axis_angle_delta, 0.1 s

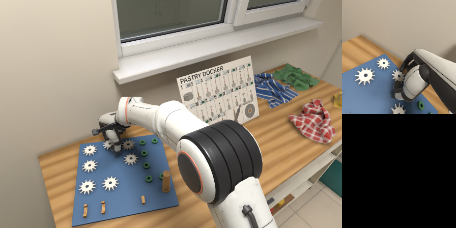R 815 195 25, -3 10 -99, 96 26 0, 24, tips 24 35 155, 24 97 156, 9 64 90, -14 59 80, -31 59 73. Base. Camera 165 193 725, 71 -28 -65, -33 -94 4

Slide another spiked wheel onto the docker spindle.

position: -0.7 -1.9 3.4; rotation: -0.34 0.39 -0.86 0.1; gripper: 0.8; thumb: 0.0 0.4 -0.1; index: 0.0 -0.4 -0.1; middle: 0.0 0.0 0.0; ring: 0.0 0.1 -0.1; little: 0.1 0.0 0.0
base: 0.0 0.0 0.0
